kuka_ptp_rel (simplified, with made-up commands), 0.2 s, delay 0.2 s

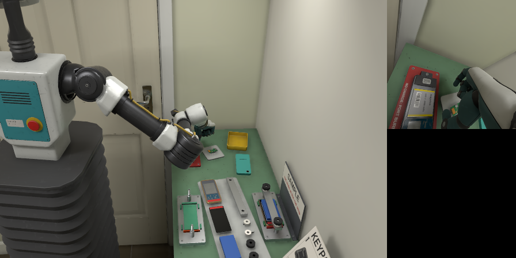R joints -20 55 105 30 -47 36, 385 -480 58, 0 1 -100, 97 -24 0, 36, tips 15 11 112, 15 82 114, 6 43 74, -10 40 66, -21 39 59. Torso joints 458. Base. Camera -948 -572 986, 83 8 -55, 10 -100 1

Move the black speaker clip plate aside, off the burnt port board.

PTP_REL {A1 3.15, A2 -5.55, A3 0.28, A4 -6.43, A5 -6.77, A6 4.98}
GRIP(36.1)
